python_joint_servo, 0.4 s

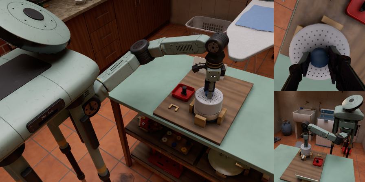R joints 12 105 74 77 78 108 154, 576 -442 1001, 0 0 -100, 92 40 0, 34. Torso joints 606. Camera -187 -663 1696, 58 49 -66, 57 -81 -10
arm.servo_j([0.201, 1.834, 1.296, 1.346, 1.363, 1.893, 2.682])
arm.gripper.move(0.034)
torso.move(0.606)

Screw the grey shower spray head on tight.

arm.servo_j([0.197, 1.849, 1.314, 1.346, 1.346, 1.878, 2.876])
arm.gripper.move(0.020)
